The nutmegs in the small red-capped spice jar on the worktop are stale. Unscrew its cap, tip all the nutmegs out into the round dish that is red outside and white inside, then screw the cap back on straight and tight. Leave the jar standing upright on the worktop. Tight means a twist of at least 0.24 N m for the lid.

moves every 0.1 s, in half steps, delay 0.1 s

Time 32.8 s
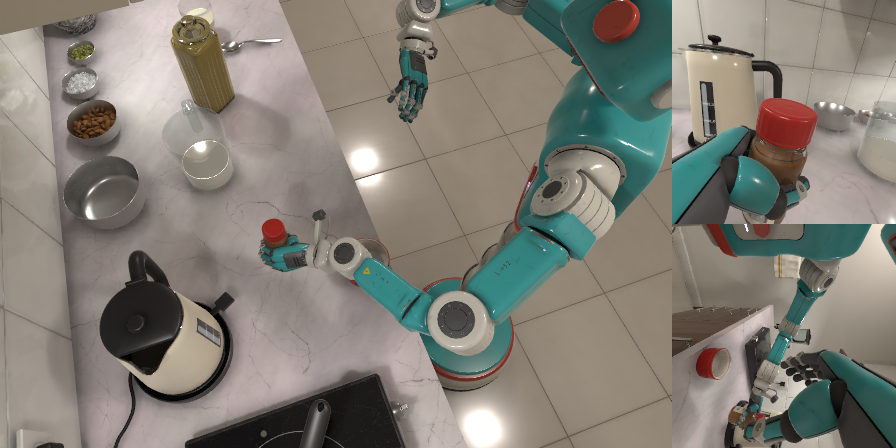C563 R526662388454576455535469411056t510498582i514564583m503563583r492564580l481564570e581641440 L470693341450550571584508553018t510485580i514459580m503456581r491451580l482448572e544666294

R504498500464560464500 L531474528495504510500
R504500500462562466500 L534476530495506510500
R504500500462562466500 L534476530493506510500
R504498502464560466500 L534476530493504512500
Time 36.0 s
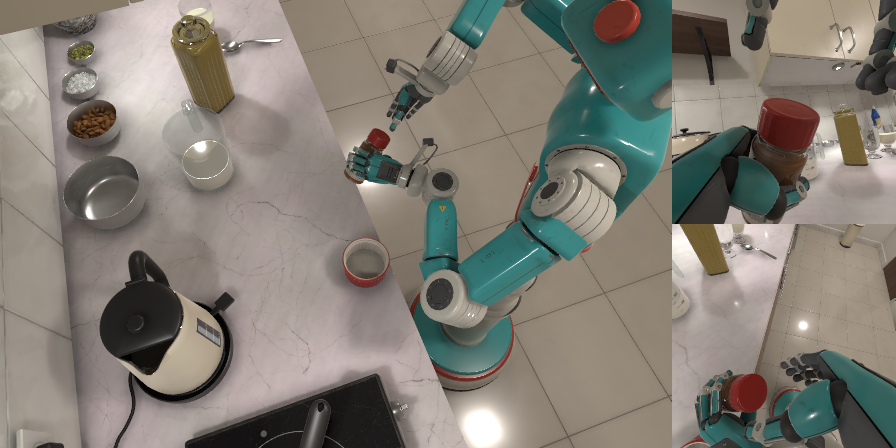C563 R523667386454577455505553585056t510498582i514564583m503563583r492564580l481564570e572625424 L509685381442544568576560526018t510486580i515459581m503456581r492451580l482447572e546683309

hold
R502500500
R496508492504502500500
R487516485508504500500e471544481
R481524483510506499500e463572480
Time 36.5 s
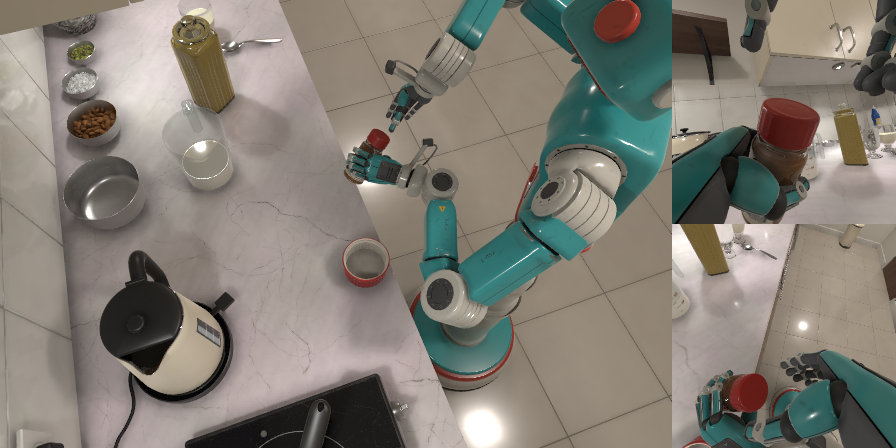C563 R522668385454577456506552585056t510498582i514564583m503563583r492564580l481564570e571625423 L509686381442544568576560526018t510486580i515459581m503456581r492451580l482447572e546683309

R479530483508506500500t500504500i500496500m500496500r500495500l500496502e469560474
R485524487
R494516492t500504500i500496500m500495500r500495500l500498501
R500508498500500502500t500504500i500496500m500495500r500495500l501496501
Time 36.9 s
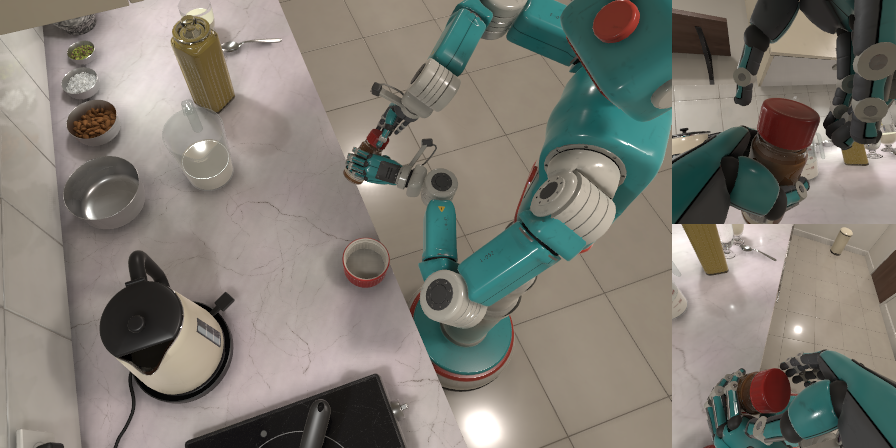C563 R518674381453580462509547588050t510501582i514561583m503561583r492561580l481561571e565636418 L509686381442544568576560526018t510486580i515459581m503456581r492451580l482447572e546683309

Rt500504500i500496500m500495500r500495500l501495501
Rt500504500i500496500m500495500r500495500l500494500
Rt500504500i500496500m500495500r500495500l500496500
Rt500504500i500495500m500500499r500495500l500496500
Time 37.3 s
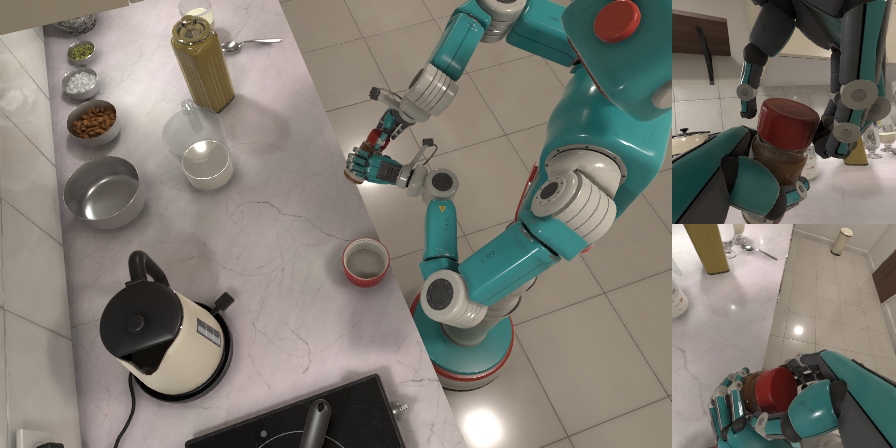C563 R517675381452579462509547588041t510505582i514556583m503556583r492555580l482556572e565637418 L509686381442544568576560526018t510486580i515459581m503456581r492451580l482447572e546683309

Rt500504500i500495500m500501500r500495500l500495500
R504498500t500504500i500501500r500495500 L504498502
Rt500504500i500501500r500495500l500496500
Rt501516497i500490499m500495499r500501500l500501500
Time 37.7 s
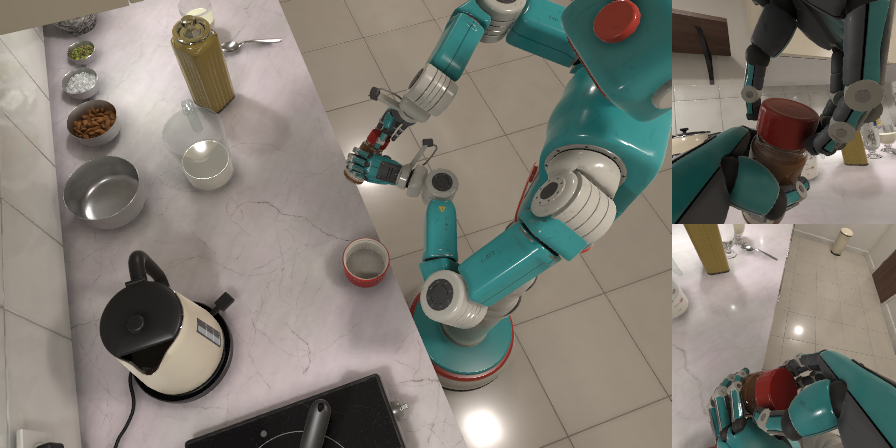C563 R517675381452579462509547588036t510509582i514554583m503556583r492550580l482551572e565637418 L509686381442544568576560526018t510486580i515459581m503456581r492451580l482447572e546683309

Rt502528490i499481496m500491498r500500499
Rt503531488i499479495m500490498
Rt503531487i499478494m500488498r501493498l500498500
Ri500477494r501494499 Lt506463480i498518493m500510495r500508497l502504500
hold
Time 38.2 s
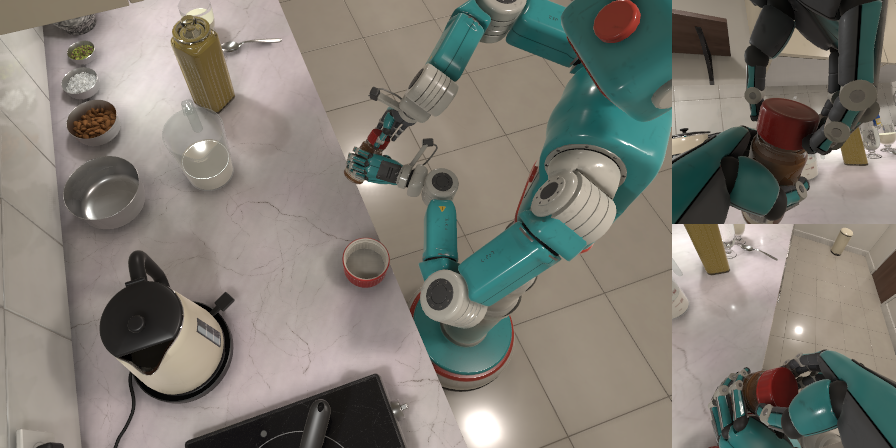C563 R517675381452579462508547588032t510513582i514554583m502555583r492549580l482550572e564637418 L509686381442544568576560526018t510486580i515459581m503456581r492451580l482447572e546683309

hold
hold
R504500500506490506500
R504500500514478509500
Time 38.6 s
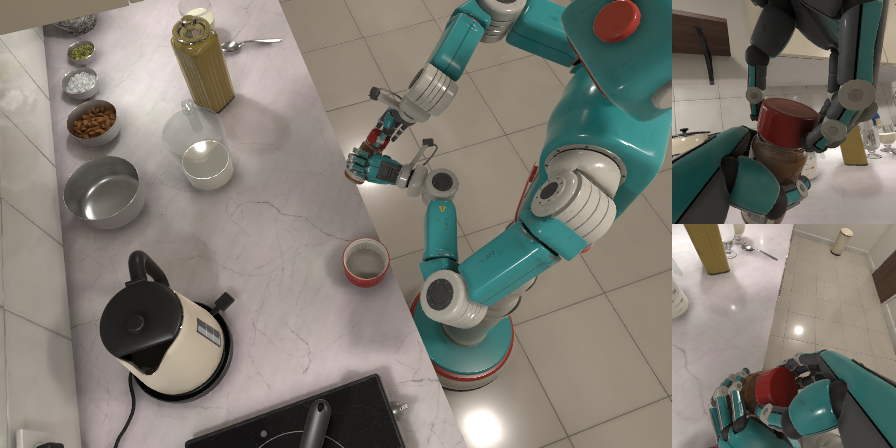C563 R517675381452579462507546588032t511512582i516553583m502554583r492548580l482548572e565637418 L509686381442544568576560526018t511486580i514459581m502457581r492452579l483448572e546683309

R504498500521466515500
R504498500525456521500t500533484m501489497
R504500500527452523500t499536481i498475492m501488497r500496499 Lt502463481
R504500500529452521500t498539477i499472490m502487496r500496500e507508518
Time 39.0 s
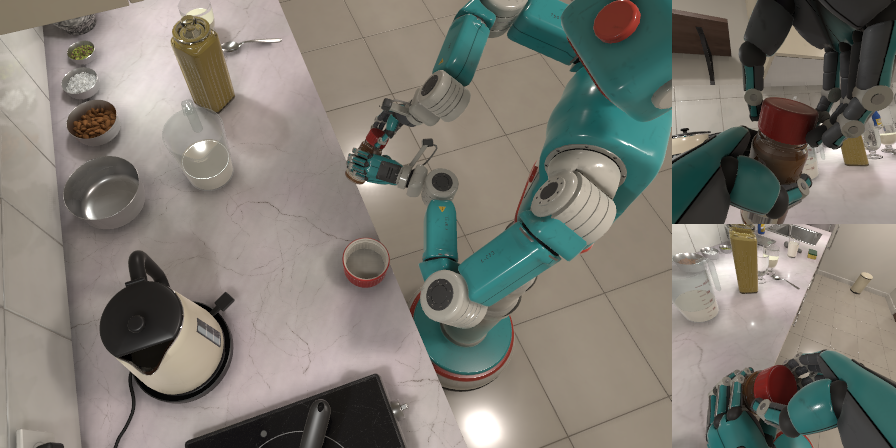C563 R517675381453580463478530593031t517513582i514554583m502553582r492546579l482548572e565635420 L509685381442544568575560526017t514485580i514459581m502457581r492452579l483449572e546683309

R504498500529452521500t497539475i499470489m502486496e507518522
R504498500527454523500t494538476i503469489r500499500e509522526
R504498500527456523500t491537477i504468489m503486496r500505501 Lt501464481l499503500
R504498500525460519500 Lt500465481i500517494m501508496l499503500
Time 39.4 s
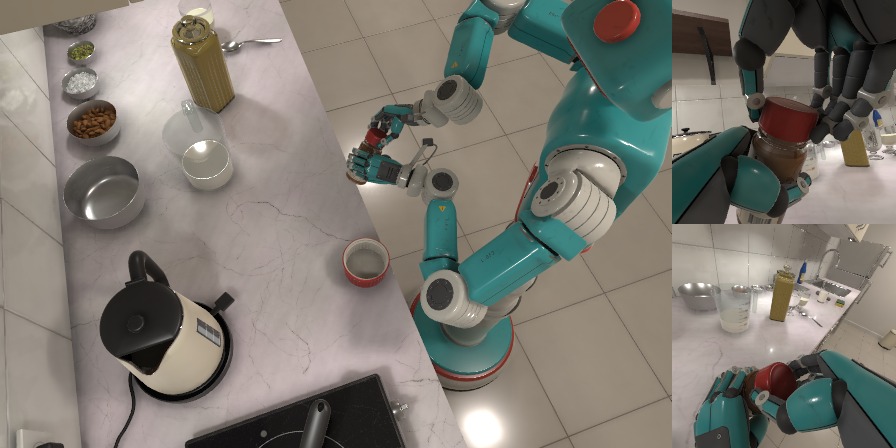C563 R517675381453580463444506583028t523516581i511555582m501552582r492543579l482548572e567638424 L509685381441543568575560527016t514484580i513458581m502458580r492453578l484450572e546683309

R504498500515474511500r501503501
Rr501495499
hold
Rt498538477i498470489r500492498 Lt503465482i502519493m500506497l500504500
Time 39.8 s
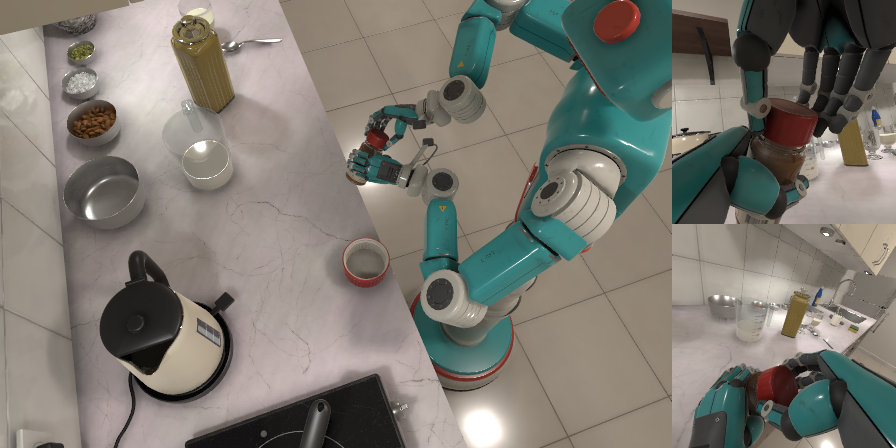C563 R518675380454580463432495573031t512514582i515555583m503555583r492549581l482548572e569638426 L509686381442543568575560526016t511485580i511458581m503459580r492454578l482450572e546683309

Ri497472490
R504498502
Rt511538479i497476492r501490497 Lt505463481i500516493r500506499l499505500
Rt515538479
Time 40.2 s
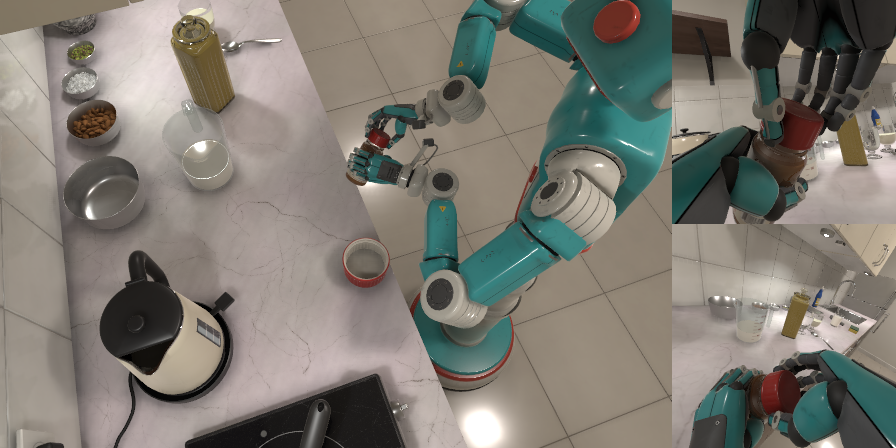C563 R517675380453580463432494573028t497514580i518549583m505555583r491551581l482548572e569638426 L509686381442544568575561526016t509485580i514460581m503459580r492454578l483449571e546683309

Rt518538479m498482494
hold
Rt517539477i492478491
hold
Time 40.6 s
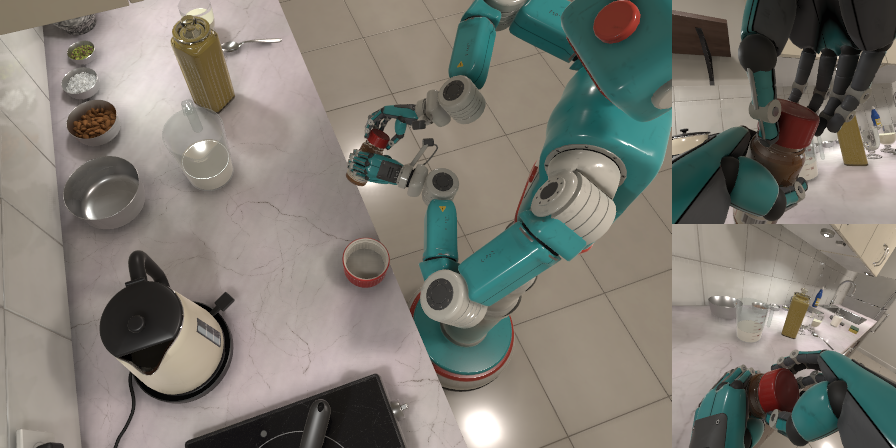C563 R517675380453580463432494573029t501514580i521549583m506555583r491549580l482548572e569638426 L509686381442544568575561526016t509485580i511460580m502459580r492454579l482449572e546683309

Rt516540476i494475490r501492498 Lt506464481i502516494r500506498l499505500
hold
Rt508540476m499484495r502498500
Rt505539478m499485495r501499500
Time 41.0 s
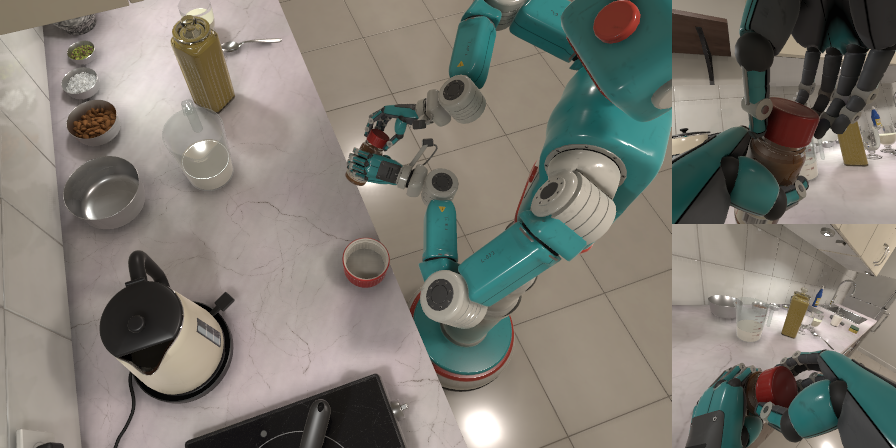C563 R518675381454581463432495573031t512513582i519552583m504554583r491545580l482548572e569638426 L509685381442544569576560526016t510485580i514460580m503459580r492454579l482449572e546683309

Rt505540476i495471489m499484495
hold
R504498500506490508500t505537480i496473491m500485496
R504498502519470519500t504530487i499480495m501488497r501500500
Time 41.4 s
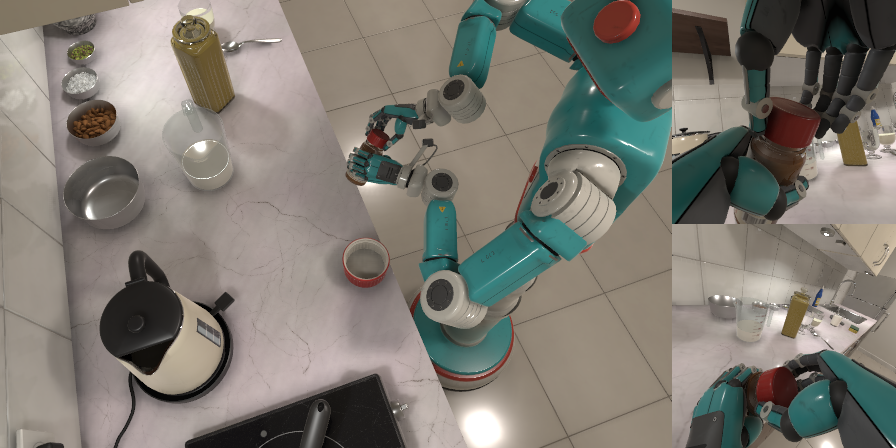C563 R517675381454580463431494573031t512513582i513554583m502554583r491545580l482548572e569638426 L509685381442544569576560526016t510485580i515460580m503459580r492454579l482449572e546683309

R506498502529450529500t502527490i499481496m501489497
R506498502536434536500t500528489i499478494r502502500e526500533
R506498502542424542500t498525491i500479495
R506498502546418546500t498527490
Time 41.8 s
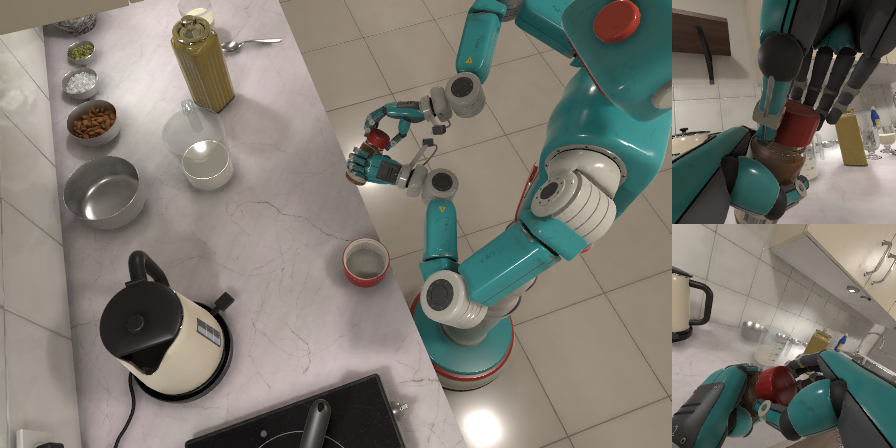C563 R518675381451578461414463535032t514513582i513554583m502554583r491545580l482548572e573638432 L509685381442544569576560526016t510485580i515460580m503459580r492454579l482449572e546683309

R504498502546414548500t497520495i500482497m501491498r501500500e536516538
R504498502548412548500t498520495i500484497m501492498
R506498500548412548500
R506500500548412546500t501523494i499487497m501493498
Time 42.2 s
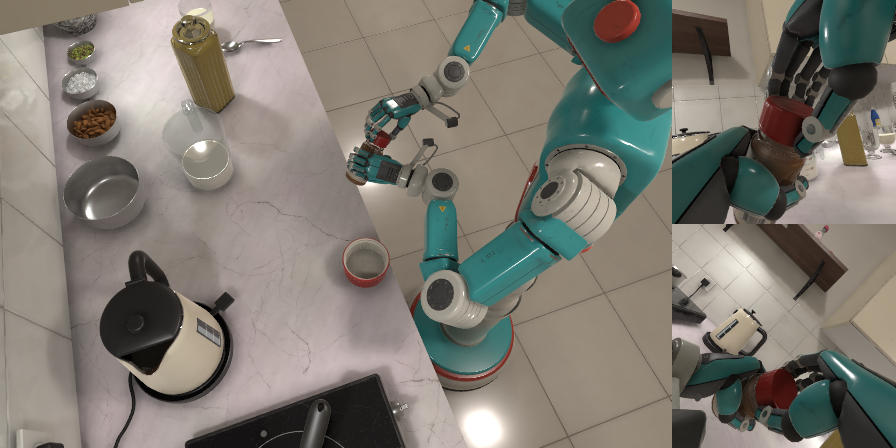C563 R518675381451575456433435464033t510510582i514552583m502553583r491546580l482548572e580642440 L509685381442544569576560526015t510485580i515460580m503459580r492454579l482449572e546683309

R504502506550414546500t503525492i499487497r502500500
R502502508550414548500
R502500504548412548500t502523494m501494499 Lm501505498l498505500
R502498500546412546500t500521494m500493498r501499500
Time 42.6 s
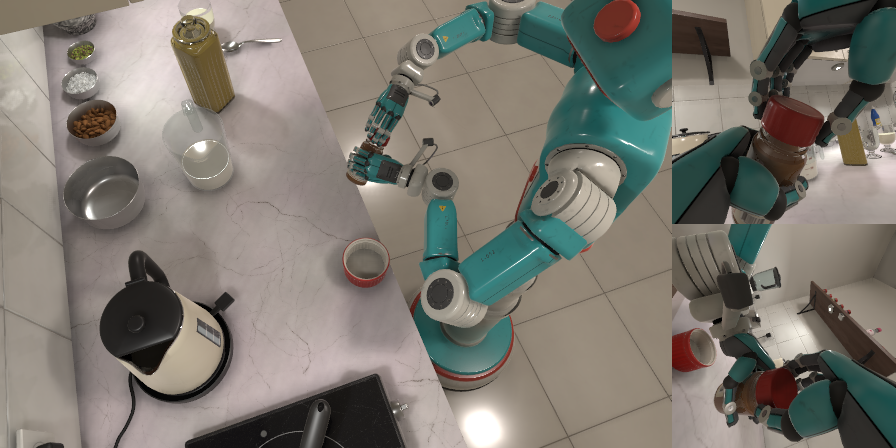C563 R518675383454576454496447416032t511512582i513554583m503554583r492546580l482548572e581658439 L509686381442544568576560526015t510485580i515460580m503459580r492455579l482449572e546683309

R504498498548412546500
R504496500548412546500
R502496500548412546500 Lm500504498l499506500
R502496500548412548500
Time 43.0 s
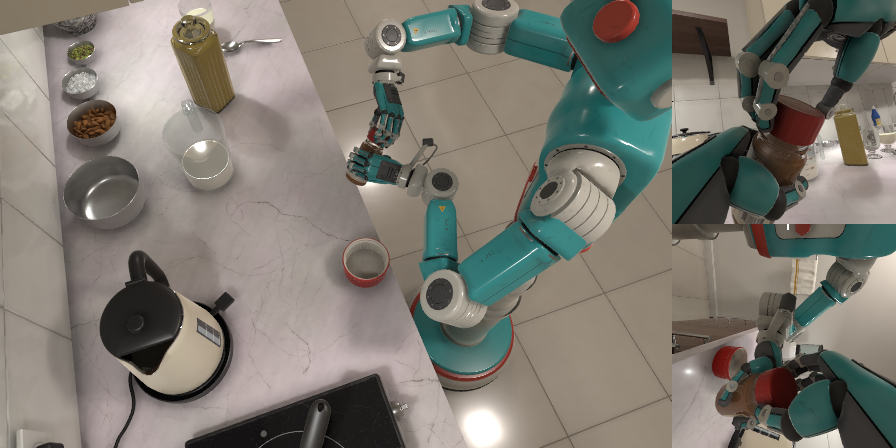C563 R517675383458577452564488424033t511511582i513553583m502554582r492546580l482548572e569653428 L509686381442544568575560526015t510485580i515460580m504459580r492455579l482449572e546683309

R504496500548412548500t498523494i499484497m501492499
R504496500550414546500t498526492i500482496m501491498
R504496500546418544500t499528490i500481496
R506496500542424540500t499529489i500480495m501490497
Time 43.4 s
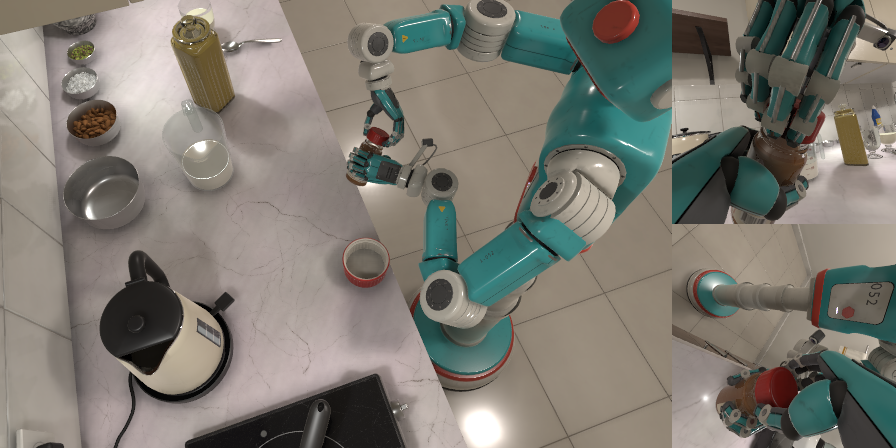C563 R517675382461581455592534482032t511512582i514553583m503554583r492546580l482548572e562644415 L509686381442544568576560526015t510485580i515460580m504459580r492455579l482450572e546683309

R506496500536434534500r501498499
R506496500529448529500t500525492i498482496m500491498
R508494502519464521500t500520494i498485497m500492498
R508492504508484510500t501520494
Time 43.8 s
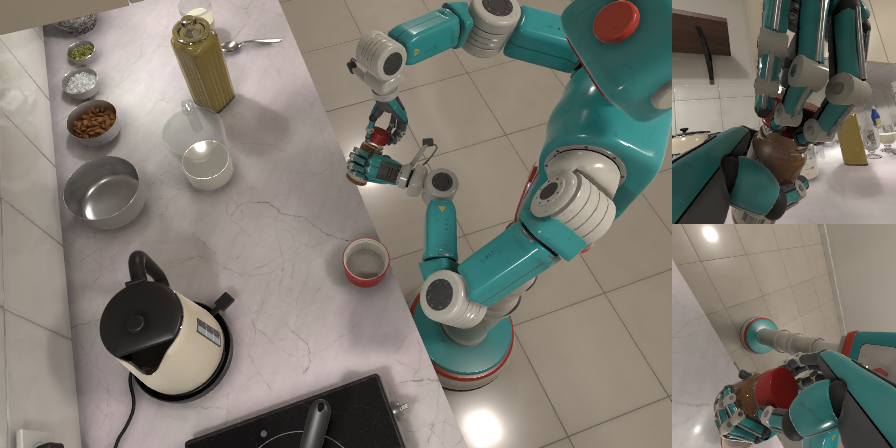C563 R517674382462582458578553533032t509512582i515553583m503554583r492547580l482548572e562639412 L509685381442544568576560526015t510485580i515460580m504459580r492455579l482450572e546683309

R508494504t502524493i498483496m500491498
Rt501521494i498485497m500492498r501498500 Lt505464482m499503499r501506498l500506500
hold
Rt501521494
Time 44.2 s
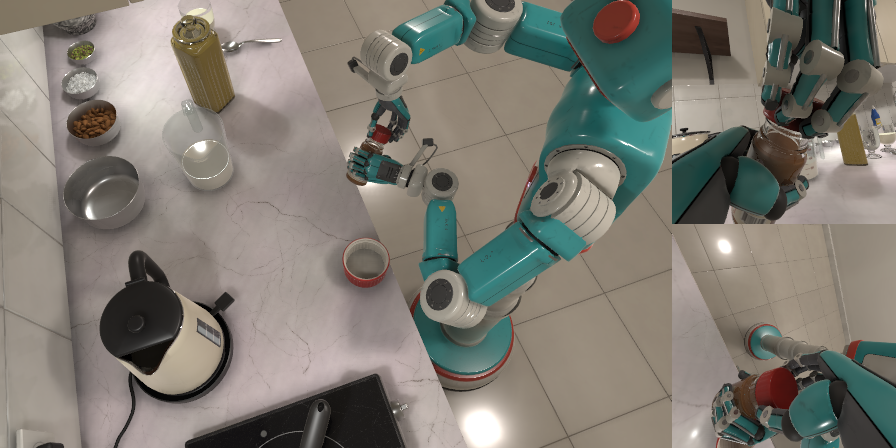C563 R517673383461582459575554537033t510511582i514553583m503554582r492547580l482548572e563638413 L509686381442544568576560526016t511485580i515460580m503459580r492455579l482450572e546683309

hold
hold
R508494504
R510490505 L502500500
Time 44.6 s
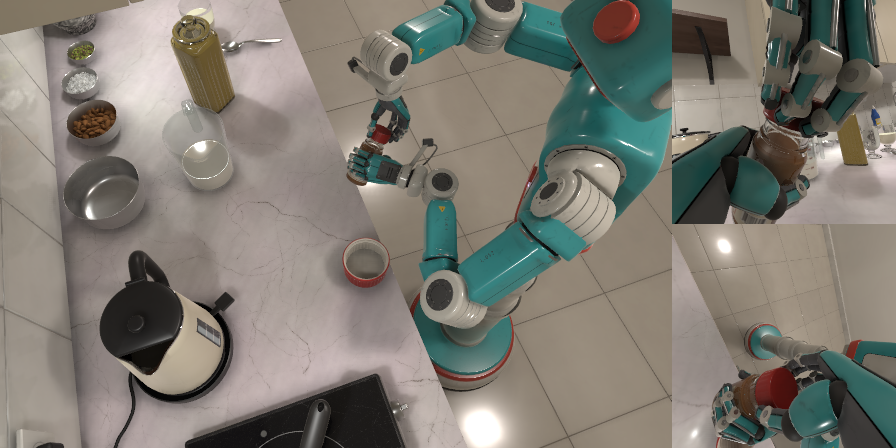C563 R517673383461582459576554537033t510511582i514553583m503554582r492547580l482548572e563638413 L509686381442544568576560526016t511485580i515460580m503459580r493455579l482450572e546683309

R510488507 L497510490498500500500
R510488505 L493518474494498500500
R508492504 L495516440480492501500
L497512408466486502500
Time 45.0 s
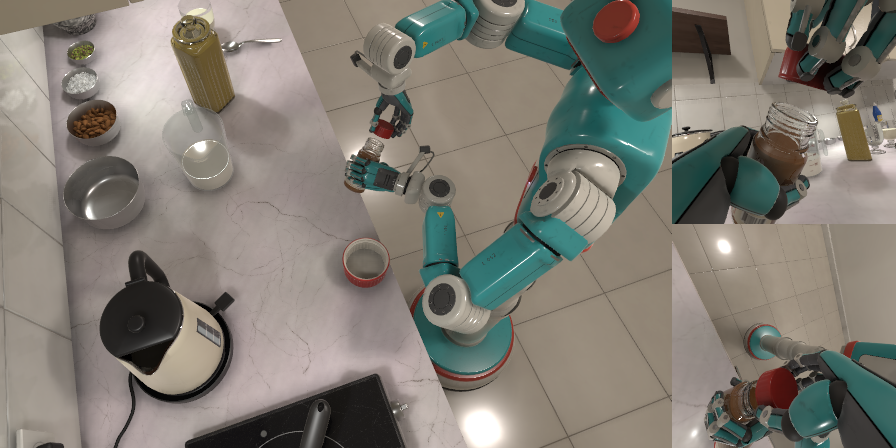C563 R518671384461582459576554537033t510511582i514553583m503554582r492547580l482548572e563637415 L508688376441547566575561524016t511485580i515460580m503459580r493455579l482450572e547682306

L499510394458482502500t504464481r500505498l501505500e509440431
L501510392456482500500e511432437
L501510394458482500500e515432445
L501512394458482500500e516430453
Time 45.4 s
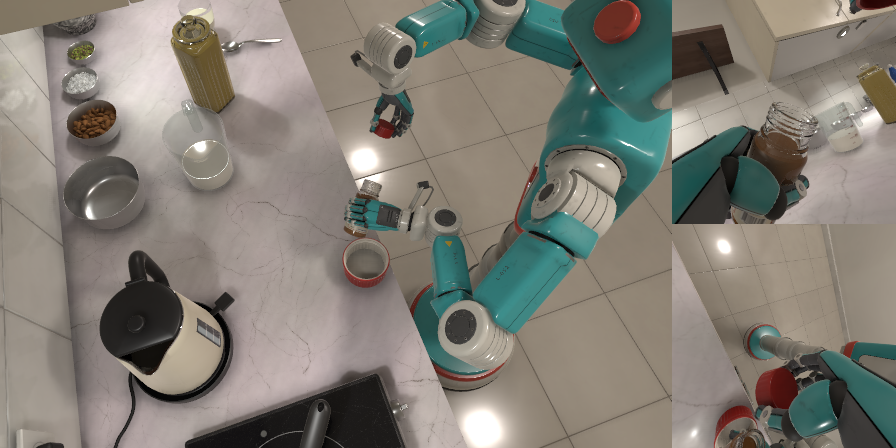C563 R519671384461582459576554537033t510511582i514553583m503554582r492547580l482548572e563636415 L507692353434563541573567514015t511485580i515460580m503459580r492455578l483450572e550670292

L501512394456482500500
L499514396458482500500
L500530412464484500500
L501544432472488501500
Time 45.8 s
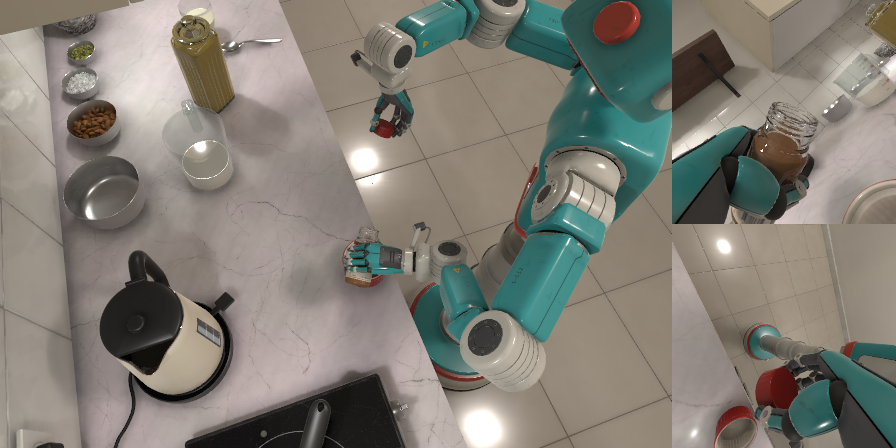C563 R519671384461582459576554537033t510511582i514553583m503554582r492547580l482548572e563637415 L506695329430571512571570502015t511485580i515460580m503459580r492455578l483450572e553655283

L502548462484494501500
L503540488
L504522500t506461475i498522490m500509497r500503500l499504500
L504506502
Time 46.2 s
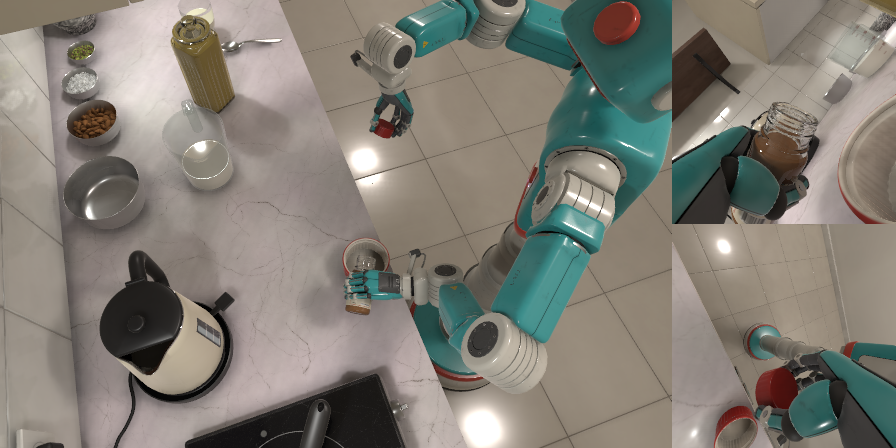C563 R518671384461582459576554537033t510511582i514553583m503554582r492547580l482548572e563637415 L506705322430571502571570498015t511485580i515460580m503459580r492455578l483450572e554657283

hold
hold
Lt506461475i499522489r500504499
hold
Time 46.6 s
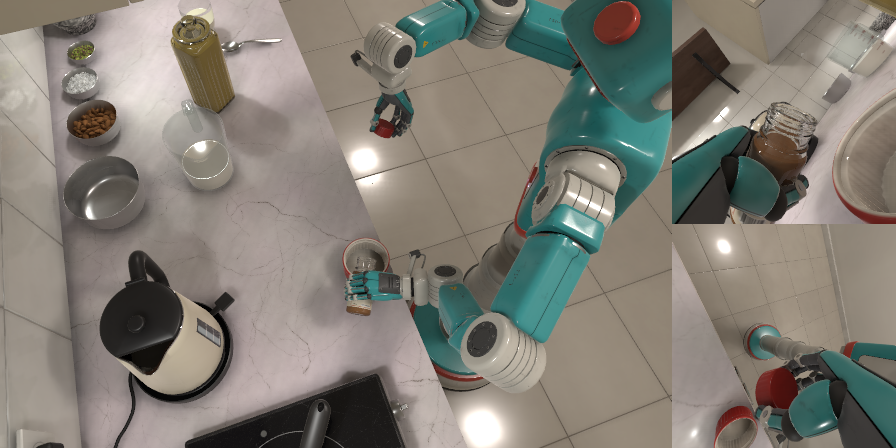C563 R519671384461582459576554537033t510511582i514553583m503554582r492547580l482548572e563637415 L506705322430571502571570498014t511485580i514460580m503462581r492456579l482450572e554658283

hold
hold
hold
hold
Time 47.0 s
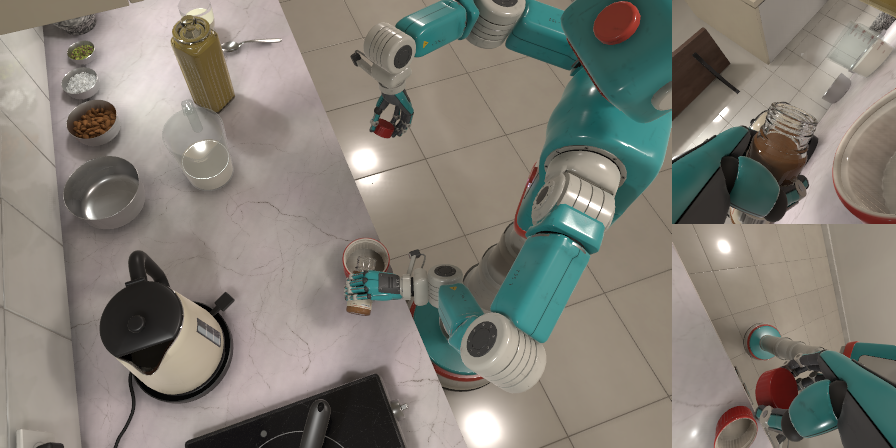C563 R519671384461582459576554537033t510511582i514553583m503554582r492547580l482548572e563637415 L506705322430571502571570498014t511485580i514461580m503462581r492456579l482450572e554658283

Rt502522494m499493499
hold
hold
hold
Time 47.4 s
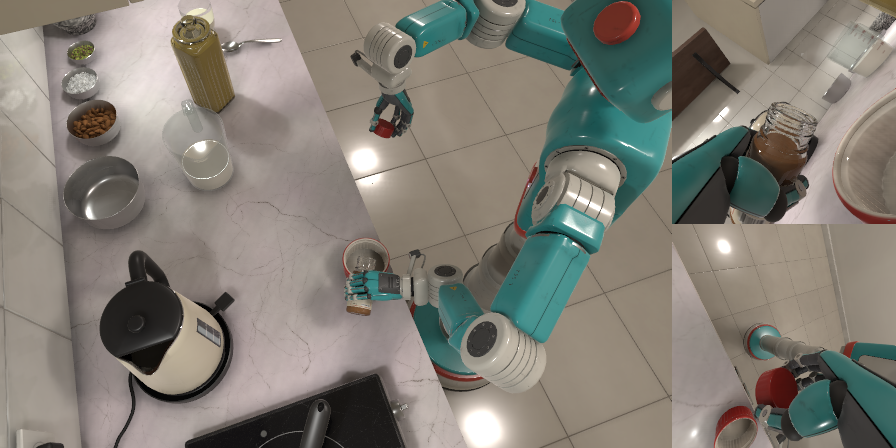C563 R519671384461582459576554537033t511511582i514553583m502554582r492546580l482548572e563637415 L506705322430571502571570498014t511485580i514461580m503462581r492456579l482450572e554658283

hold
hold
Rt499522494
hold
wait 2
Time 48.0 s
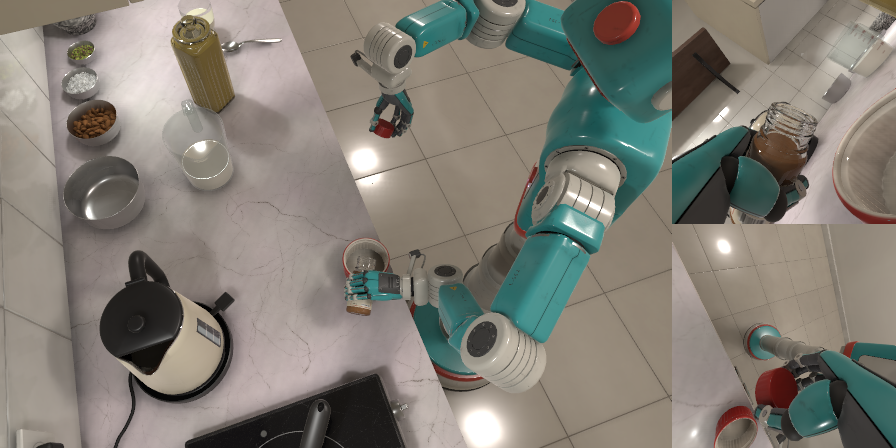C563 R519671384461582459576554537033t510511582i513553583m502554582r492546580l482548572e563637415 L506705322430571502571570498014t511485580i514461580m503462581r492456579l482450572e554658283

hold
hold
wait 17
L502498502484500503500
L500498502466502506500
